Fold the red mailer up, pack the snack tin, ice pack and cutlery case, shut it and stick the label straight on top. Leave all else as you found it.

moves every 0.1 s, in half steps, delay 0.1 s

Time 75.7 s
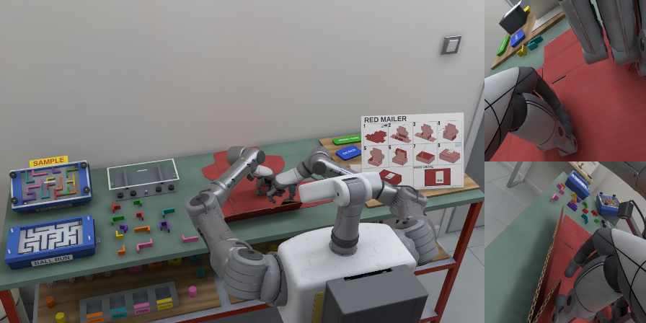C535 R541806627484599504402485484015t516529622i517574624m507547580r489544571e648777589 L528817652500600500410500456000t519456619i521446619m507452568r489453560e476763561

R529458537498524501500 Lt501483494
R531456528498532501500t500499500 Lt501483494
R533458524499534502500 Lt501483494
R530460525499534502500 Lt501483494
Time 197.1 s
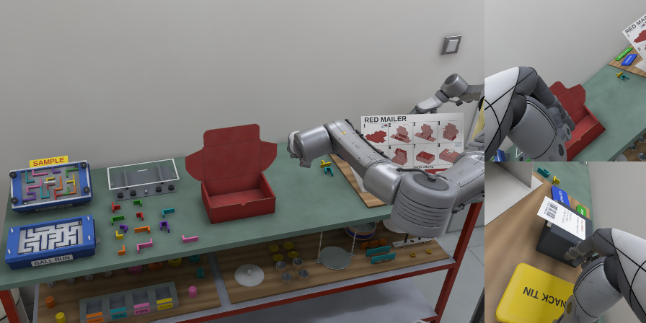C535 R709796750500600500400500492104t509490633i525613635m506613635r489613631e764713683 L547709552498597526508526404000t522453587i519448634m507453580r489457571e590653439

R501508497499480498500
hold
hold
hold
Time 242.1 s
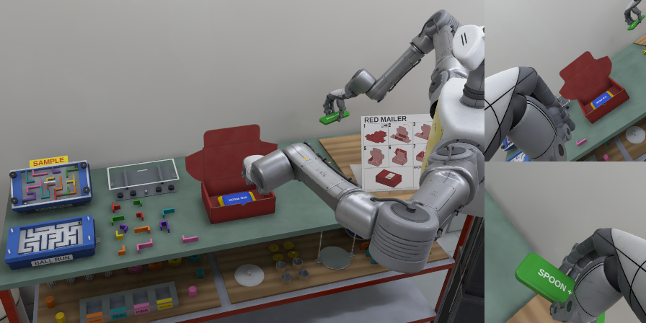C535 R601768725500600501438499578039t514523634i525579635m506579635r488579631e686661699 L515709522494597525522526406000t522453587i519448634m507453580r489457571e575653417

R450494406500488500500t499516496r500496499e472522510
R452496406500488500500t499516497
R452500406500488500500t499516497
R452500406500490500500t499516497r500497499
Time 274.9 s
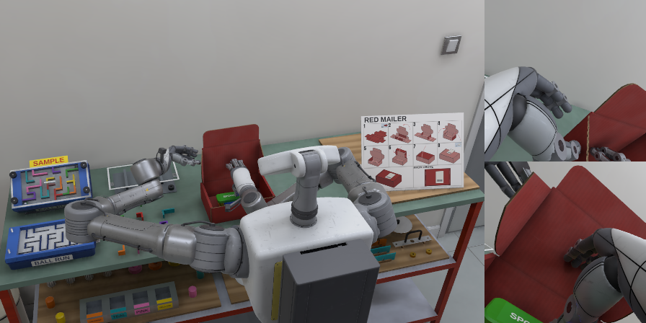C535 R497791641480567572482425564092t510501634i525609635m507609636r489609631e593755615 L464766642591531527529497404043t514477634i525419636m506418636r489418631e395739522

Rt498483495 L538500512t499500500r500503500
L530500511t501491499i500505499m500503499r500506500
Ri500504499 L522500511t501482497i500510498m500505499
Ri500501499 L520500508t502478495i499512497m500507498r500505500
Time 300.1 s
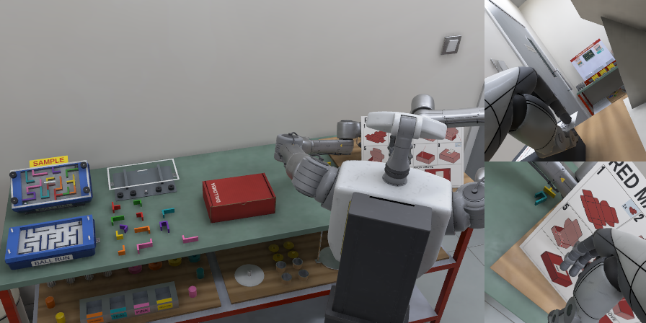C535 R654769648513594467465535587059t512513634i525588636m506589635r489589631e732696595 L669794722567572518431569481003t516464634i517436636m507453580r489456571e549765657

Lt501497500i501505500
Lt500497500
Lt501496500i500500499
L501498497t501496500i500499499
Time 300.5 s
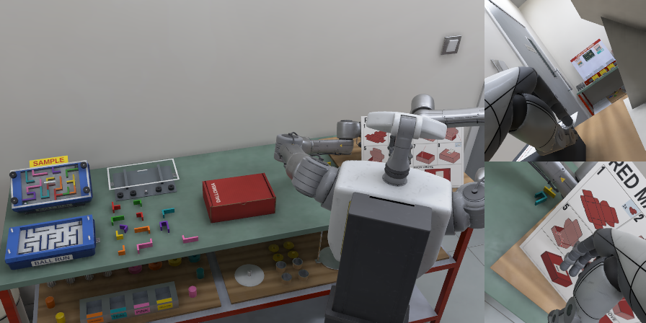C535 R654769648513594467465535587059t512513634i525588636m506589635r489589631e732696595 L668794722567572518431570481000t517462634i518439636m507453580r489456571e549765657

Lt501495500
Lt501494498i501508498r500500499
Lt502482493i503520493m500500497r500500497
Lt503471486i505530485
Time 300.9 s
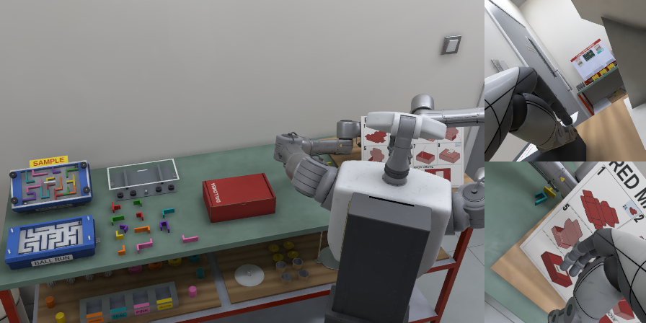C535 R654769648513594467465535587059t512513634i525588636m506589635r489589631e732696595 L668794722567572518431570481000t517458634i518440635m507453580r489456571e549765657

Lt503472486i506532483m500500496r500500497
Lt502474487m500500497r500500497
Lt502475488i506531483m500500497r500500497
Lt502476488m500500497r500500497
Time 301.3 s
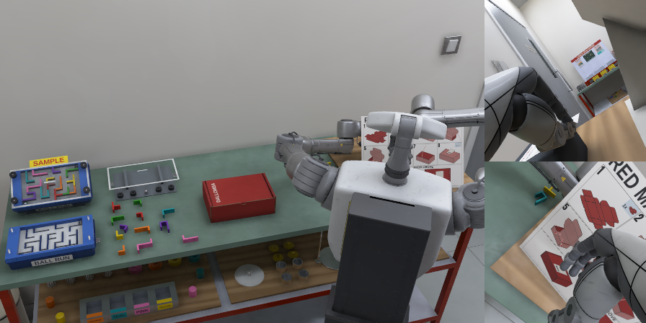C535 R655769648513594467465535587059t512513634i525588636m506589635r489589631e732696595 L669793722567572518431570481000t518453632i518442635m507453576r489456567e549765657

Lt502476488m500500497r500499497
Lt502476488m500500497r500499497
Lt502476488m500500497r500499497
Lt502476488m500500497r500499497
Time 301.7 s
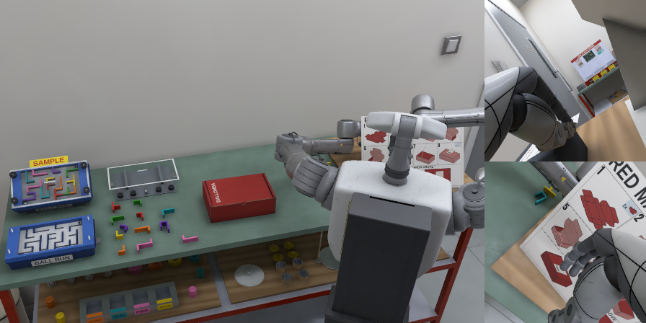C535 R654769648513594467465535587059t512513634i525588636m506589635r489589631e732696595 L669793722567571518431570481000t518453632i518442635m507452572r489455563e549765657

Lt501476488m500500497
Lt501476488m500499497r500499499
Lt501476488i506531483r500499499
Lt501476488
Lt501476488
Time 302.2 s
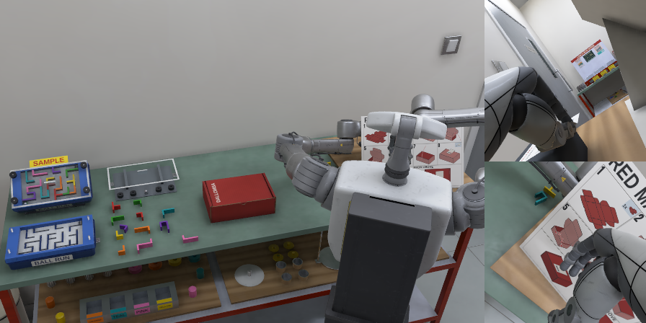C535 R654769648513594467465535587059t512513634i525588636m506589635r489589631e732696595 L669793722567571519431570481000t518453632i518442635m507451568r489454560e549765657

Lt501477488
Lt501477488
L499504496t501477489
L499494496t501477489
L497484499t501477489i506531482
L496474499t501476488
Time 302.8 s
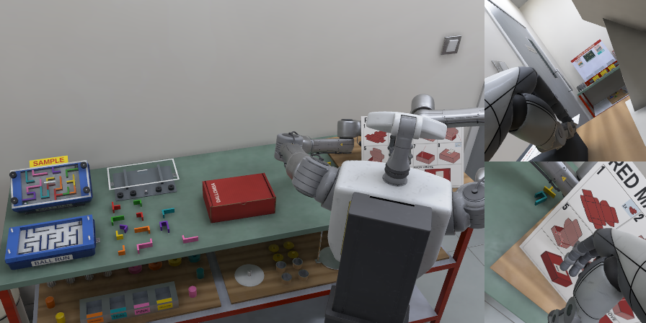C535 R655769648513594467465535587059t512513634i525588636m506589635r489589631e732696595 L669792722567572518431570481000t518454632i518443635m507451568r489454560e549764657

L494466500t501476489
L492462501t501477489
L491458505t501477489
L488452508t501477489
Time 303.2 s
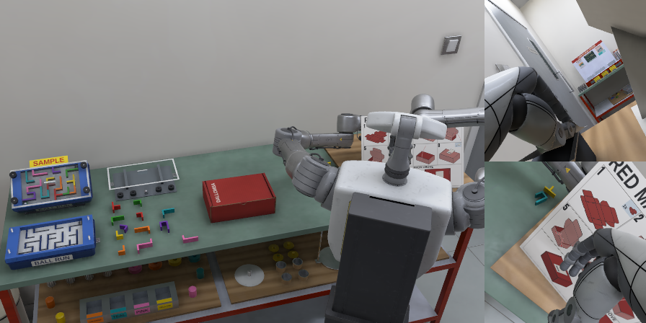C535 R654769648513594467465535587059t512513634i525588636m506589635r489589631e732696595 L668786723567572518431570481000t518453632i518443634m507451568r489454560e547760658

L482446510t501477489
L478442511t501477489
L476442512t501477489
L478440511t500477489
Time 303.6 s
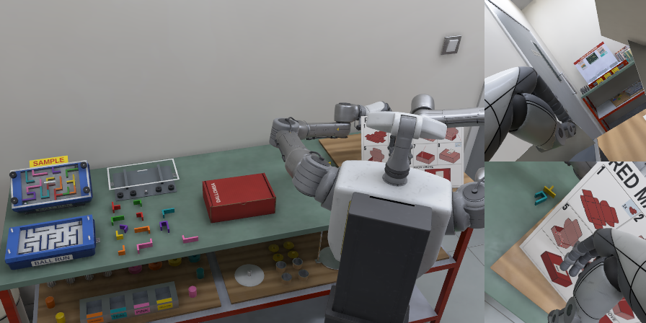C535 R654769648513594467465535587059t512513634i525588636m506589635r489589631e732696595 L664774726567572518431569481000t518454632i518443634m507451568r489454560e544751660

L478446511t500477489
L487466506t500477489i506531482
Lt500477489
Lt500477489
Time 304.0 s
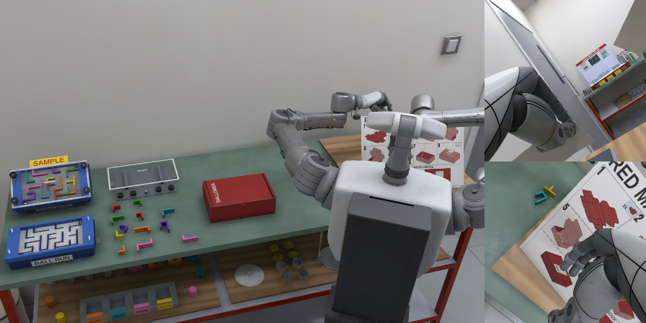C535 R654769648513594467465535587059t512513634i525588636m506589635r489589631e732696595 L660765728567572518431569481000t518454632i518444634m507451568r489454560e541742661

Lt500477489
Lt500477489
Lt500477489
Lt500478489
L500498494t500478490
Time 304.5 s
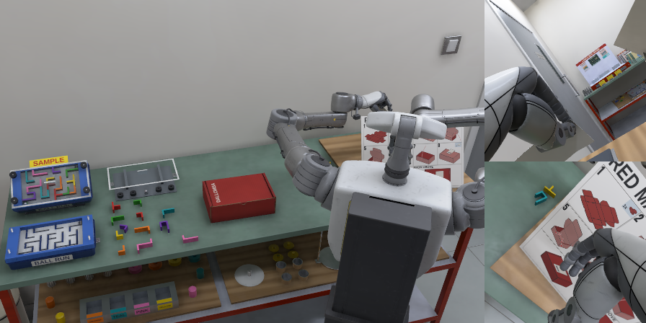C535 R654769648513594467465535587059t512513634i525588636m506589635r489589631e732696595 L660765728567572518431569481000t518454632i518444634m507451568r489454560e542742661

Lt500478490
Lt500477489
Lt500477489
L499498498t500477489
Lt500477489 B498502503
Lt500477490 B493509512
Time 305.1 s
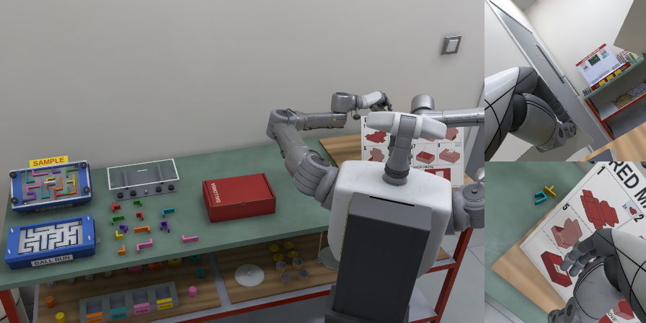C535 R654769648513594467465535587059t512513634i525588636m506589635r489589631e732696595 L660765728567572518431569481000t518454632i518444634m507451568r489454560e541742661

Lt500477490 B485519524
Lt500477490 B477529536
Lt500477489 B471537546
Lt500477489 B465543554
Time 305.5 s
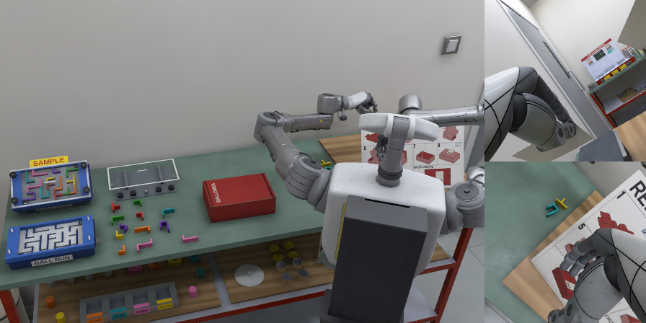C535 R638769648514594468459535584059t512513634i525588636m506589635r489589631e718696600 L639766728565572523432569476000t518454633i518444634m507451568r489454560e523742653

Lt500477489 B462547559
Lt500478489i506531481 B460548562
Lt500478489 B461547562
Lt500478489 B463544558
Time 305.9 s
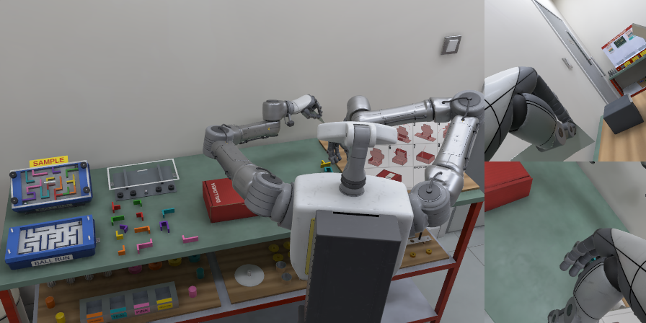C535 R591769641521594471445535576059t512513634i525588636m506589635r489589631e679696609 L578765720561572534437570465000t518454632i518444634m507451568r489454560e478742626

Lt500478490 B467540552
Lt500478490 B472534544
R508500501 Lt500478490 B479526533
Lt500478490 B487517521
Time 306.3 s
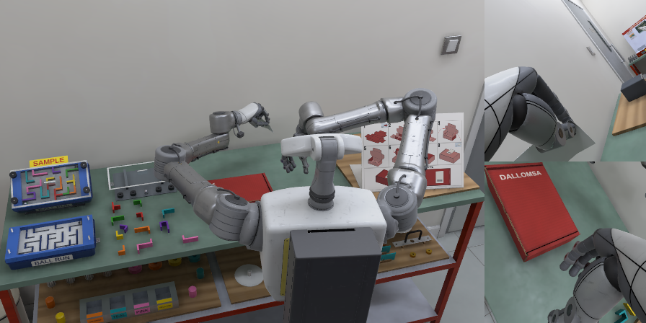C535 R551769627525593475434536566059t512513634i525588636m506589635r489589631e644696610 L525765703555572543444570455000t518454632i518444634m507451568r489454560e443742595

Lt500478490 B495507509
Lt500478490
Lt500478490
Lt500478490
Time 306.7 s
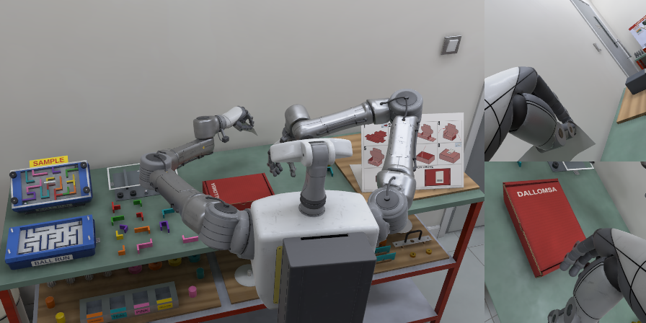C535 R543769624526594476431535563059t512513634i525588636m506589635r489589631e636696610 L514765699553572545446570453000t518454632i518444634m507451568r489454560e436742587

Lt500478490
Lt500478490
Lt500478490
Lt500478490
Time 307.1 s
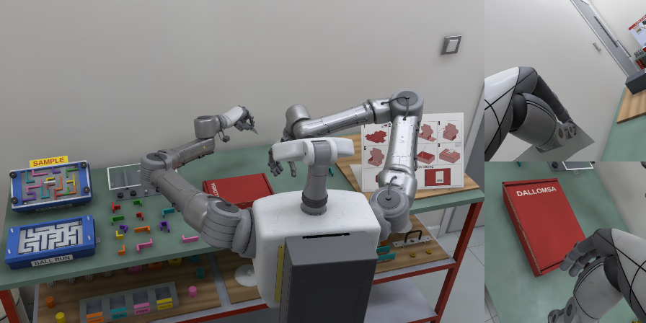C535 R543769624526594476431535563059t512513634i525588636m506589635r489589631e636696610 L514765698553572545446570453000t518454632i518444634m507451568r489454560e435742587

Lt499478490i506531481
Lt499478490
R500498498500498500500t500502500i500499500m500499500r500498500 L500498488500502500500t499478490
R500496500503486506500t501505500i500495500m500495500r500495500 L494500451503508496500t499478490
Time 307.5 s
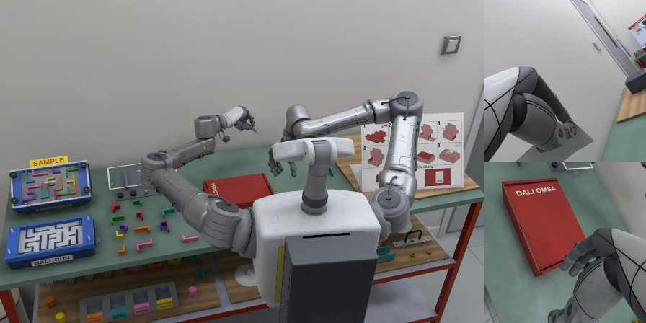C535 R543769624526594476431535563059t512513634i525588636m506589635r489589631e636696610 L514765699553572545446569453000t518454632i518444634m507451568r489454560e436742587

R501494504504472513500t501508500i500492500m500492500r500492500 L492502410505516493500t499478490
R503492504504466515500t502510500i500489500m500490500r500490500 L490502390505520491500t499478490
R501492506504466515500t501507500i500493500 L491502388506522489500t499478490
R503494508504466515500t500507499i500496499m500499500r500494500 L490504390504522488500t499478490
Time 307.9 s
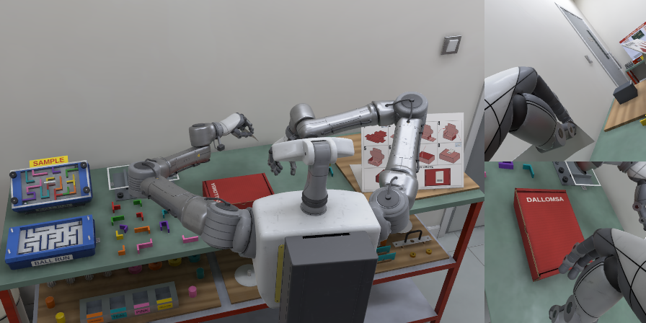C535 R543768625523596483419528551044t514521634i525581636m506581635r489581632e640699609 L513766683560568542444573460000t518454632i518444634m507451568r489454560e425746578

R503494508504466515500t500499500i500498500m501500500r500499500 L490506390503522490500t499478490
R503494506504466515500t500501500i500497500m500497500r500497500 L490506390505524491500t499478490
R501494508504466515500t500502500 L490504390506524489500t499478490i506532480
R501496510504466515500t500501500i500499500m500499500 L492504390504522488500t499478490
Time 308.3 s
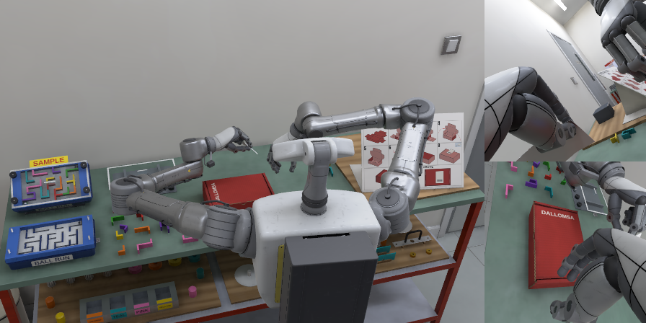C535 R543767628515598491406517528036t514524634i525576635m507578635r489577632e646703608 L511767659570562534444578472000t518454632i518444634m507451568r489454560e414752564

R500498514504466515500t501512497i500493498m500498499 L492506390503522490500t499478490
R500500518502466514500t500500501i500499500m500499500e501526506 L492508394503522490500t499478490
R497504526502466514500t500502500i500498500m500499500 L493512404503520490500t499478490
R490514543500466512500t500509498i499495499m500497500 L497528435503514492500t499478490
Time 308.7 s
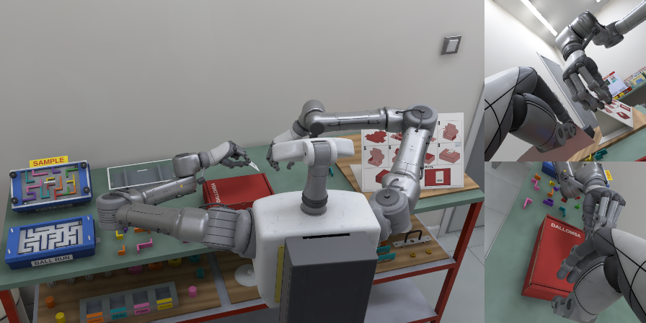C535 R542767632506600496400506503025t516532633i525570634m506575634r489574631e648709609 L509768635579556525447583483000t518454632i519444634m507451568r489454560e407755550

R484528562499470508500t500499500i500501500m500501500 L498544467501508494500t499478490
R475540579496480503500i500503501m500500501 L500554488501506496500t499479490
R471544579492490499500 L501556496t499479490
R482528546496496497500 L496552497t499479491
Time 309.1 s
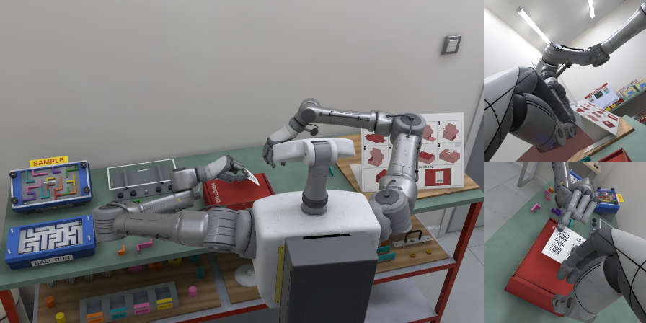C535 R538773645500600495402499482026t515531633i524571635m506574635r489574631e640720614 L508776626583552521450586488000t518454632i519444634m507451568r489454560e406761544

R496508512m500499500 L495544493499500504500t499478490
L497524492t499478490
Lt499478490
L502500500t499478490
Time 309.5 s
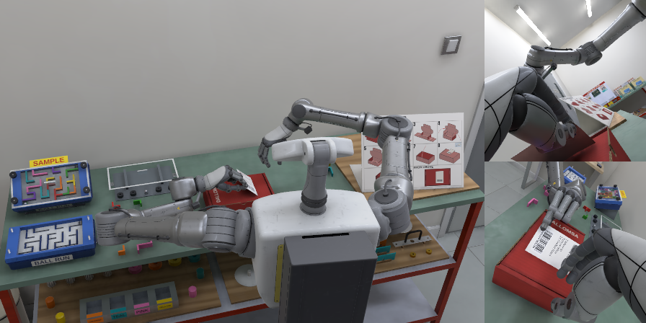C535 R536777651501600493402500480029t515528634i524573636m506574636r489574631e634723617 L507786625582553520449585488000t518455632i519445634m507451568r489454560e407765544

Lt499478490
Lt499478491
Lt499478491
R502496498 Lt499478491
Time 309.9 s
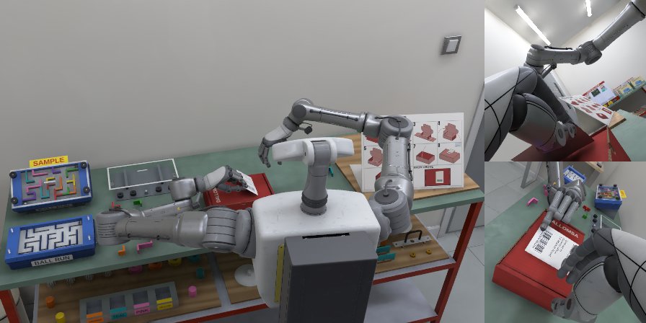C535 R536777651501600493402500480029t515528634i524573636m506574636r489574631e634723617 L507786625582553520448585488000t518455632i519445634m507451568r489454560e407765544

R502494498 Lt499478490
R502496498 Lt500478490
Lt500478490
Lt500478490
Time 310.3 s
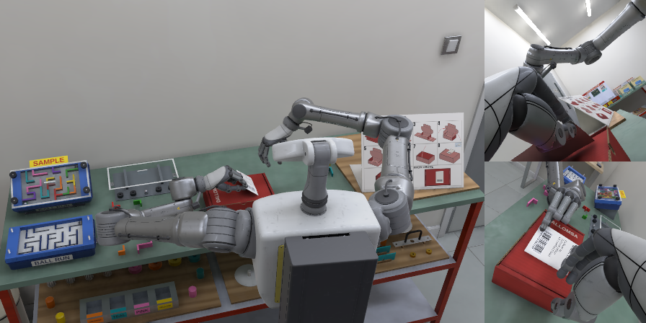C535 R536776651501600493402500480029t515528634i524573636m506574636r489574631e634723617 L507786625582553520448585488000t518455633i519445634m507451568r489454560e407764544

Lt500478490
R491500495e485498504 Lt500478491
R471506490e473498506 L498498498t500478491
R457510486 L494500497500502502500t500478491
R453512486 L494502497t500478490
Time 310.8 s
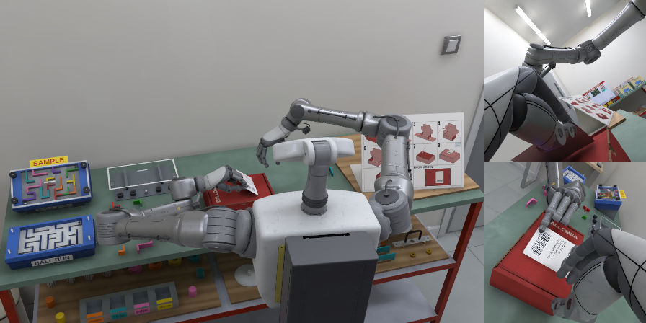C535 R533777650501600493402500480029t515528634i524573636m506574636r489574631e631722617 L507786625582553520448585488000t518455633i519445634m507451568r489454560e407764544

R453510488 L494504497499500506500t500478490
R453510486 L493512495497500510500t500478490
R453510486 L493516495497500510500t500479490
R455510486e457506506 L493518495499500510500t500479490
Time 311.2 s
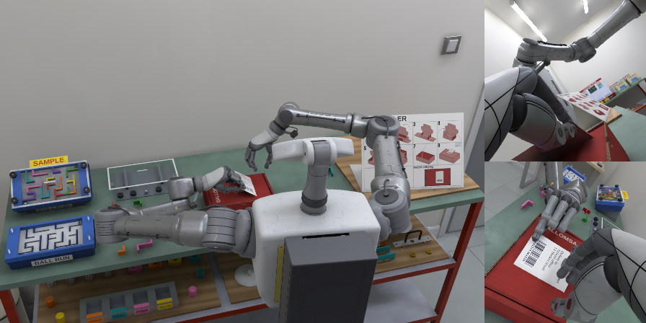C535 R522780648502600493402500480029t515528634i524573636m506574636r489574631e623724619 L505788625580557519445582487000t518455633i519445634m507451568r489454560e406762544

R453512486e459504503 L492514497499500510500t500479490
R453512486e455508504 Lt500479491
R461522489 Lt500479491
R471538490 Lt500479491
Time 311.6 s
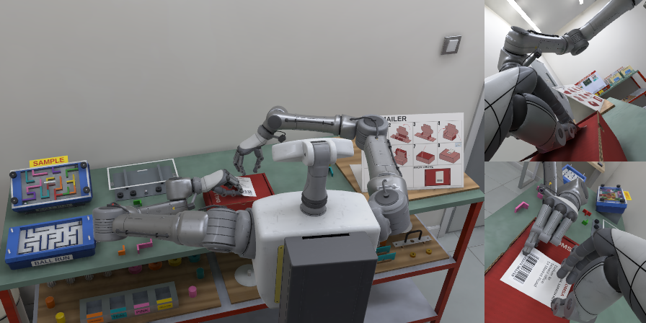C535 R511783645502600493402500480029t515528634i524573636m506574636r489574631e614725620 L503792625577562518440579486000t518455633i519445634m507451568r489454560e406760544

R483544492 Lt500478491
R494534497 Lt500478491
R502526498 Lt500478491
R504524497 Lt500478490i507532479
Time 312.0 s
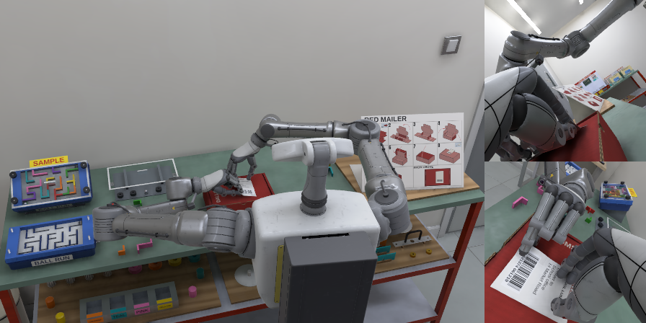C535 R506791644502600493402500480029t515528634i524573636m506574636r489574631e609730620 L503792625577562518440579486000t518455633i519445634m507451568r489454560e406760544

R503518496 Lt500478490
Rm500501501 Lt500478490
R504500499i501501500 L502496498t500489496i504517492
R504478499e494484501 L502492498t500500501i501500500
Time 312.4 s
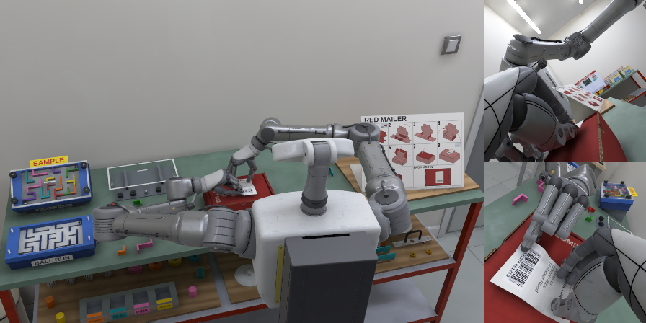C535 R506793644500600494402499480028t515528634i524573636m506572634r489574631e609732620 L503791625577562518440579486000t518455633i518445634m507451568r489454560e406760544

R505468491m500502502 L502490498t500501500i500499500
R509478477m500501500
R509498477500502500500 Lt500501499i500500499
R506510489m500499499 Li500499500
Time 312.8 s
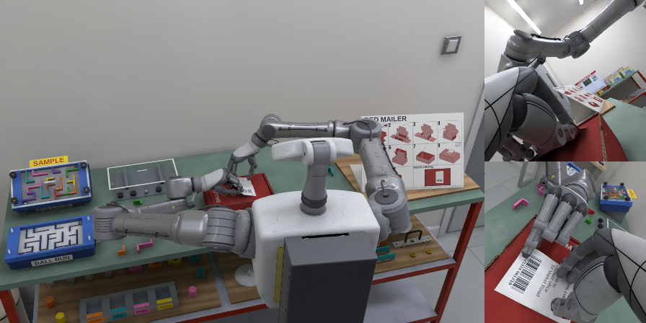C535 R507790642501600494402500480030t515528634i525574636m506574636r489574631e611728620 L503790625577562518440579486000t517457633i518443634m507451568r489454560e405759544

R503516496 L502500498t499504500i500496500
R500518498 Lt499504500
R500518498
R502518498 Lt500502500i500499500
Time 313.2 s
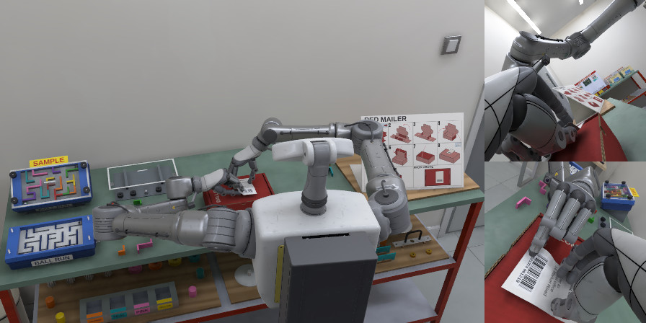C535 R507793641501600493402500481029t515528634i525573635m506574635r489574631e612730620 L503791625577562518440579486000t517460633i518440634m507451568r489454560e406759544

R504518499i499501500
R504518499m500501501 Lt501497499
Rm500501502 Lt501495498
Rt500502500i500498500m500502501 Lt501494498
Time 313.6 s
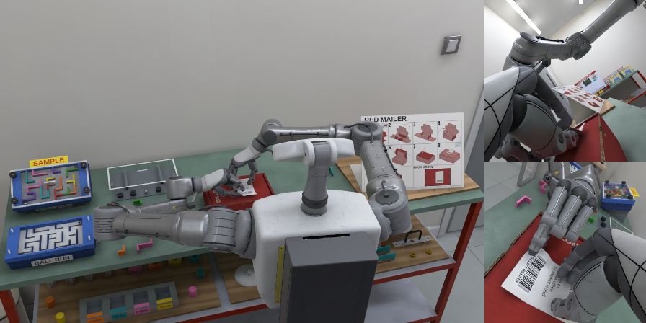C535 R507794641501600494402500481029t515528634i525574635m506573634r489574631e611731620 L503791624577562518440579486004t516465634i518439634m507451568r489454560e406760544

Rt500507499i500496499m500500501 Lt501494498
Rt501511498i500494499m500499501 Lt501494499
Rt501511498 Lt501494499
Rt500508498 L498496498t501494499
